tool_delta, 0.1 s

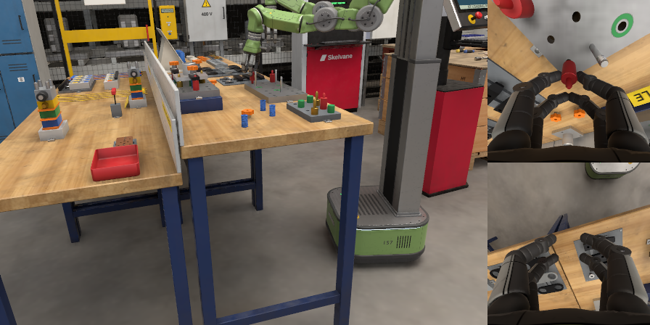R 147 155 2204, 0 100 0, 0 0 -100, 36, tips 18 -26 146, 18 26 147, -18 26 147, -18 -26 147. L 13 265 1832, -19 98 7, -37 0 -93, 18, tips 18 17 146, 18 -17 146, -18 -6 142, -18 6 142. Base. Camera 1225, -1 37 93, 100 4 0

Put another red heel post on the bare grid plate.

R500500500500500500499t500500501i500500500m500500500r500500500 L501500504500500500486t500484494i500523490m500509495r500490495 B500500500
